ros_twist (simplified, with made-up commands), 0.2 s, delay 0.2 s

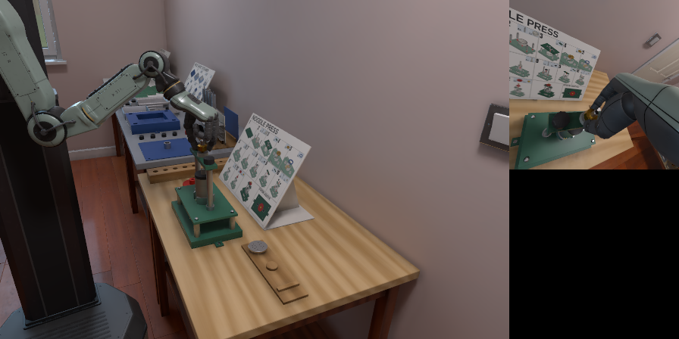R 303 472 1027, 0 0 -100, 65 76 0, 13, tips 21 32 149, 21 76 150, 8 54 85, -14 50 75. Base. Camera 1246 85 1397, -78 47 -40, 51 86 3

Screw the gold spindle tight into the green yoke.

twist: {linear: {x: 0.000, y: 0.000, z: 0.000}, angular: {x: 0.00, y: 0.00, z: 0.00}}
gripper: {position: 0.016}
thumb: {thumb_x: -0.076, thumb_y: 0.013, thumb_z: 0.001}
index: {index_x: 0.067, index_y: -0.015, index_z: 0.000}
middle: {middle_x: 0.000, middle_y: 0.000, middle_z: 0.000}
ring: {ring_x: 0.000, ring_y: 0.000, ring_z: 0.000}
cmd_vel: {linear: {x: 0.000, y: 0.000}, angular: {z: 0.00}}
